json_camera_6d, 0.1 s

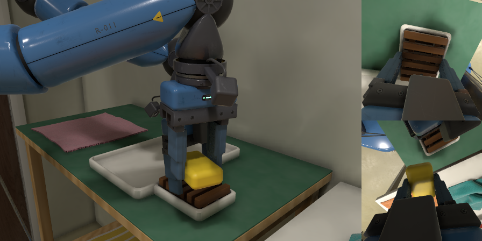R 23 64 453, -2 94 33, 91 -13 40, 49. L 25 110 590, 9 98 19, -75 20 -63, 81. Base. Camera 322, 0 -95 -30
{"right": {"position": [0.023, 0.064, 0.453], "rotation": [-0.421, -0.308, 0.853, 0.907, -0.127, 0.402], "gripper": 0.049}, "left": {"position": [0.025, 0.110, 0.590], "rotation": [0.657, 0.088, -0.749, -0.749, 0.196, -0.633], "gripper": 0.081}, "base": [0.000, 0.000, 0.000]}

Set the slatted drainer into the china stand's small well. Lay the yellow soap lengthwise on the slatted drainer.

{"right": {"position": [0.023, 0.064, 0.453], "rotation": [-0.421, -0.309, 0.853, 0.907, -0.128, 0.402], "gripper": 0.036}, "left": {"position": [0.026, 0.112, 0.591], "rotation": [0.656, 0.087, -0.750, -0.749, 0.197, -0.633], "gripper": 0.068}, "base": [0.000, 0.000, 0.000]}
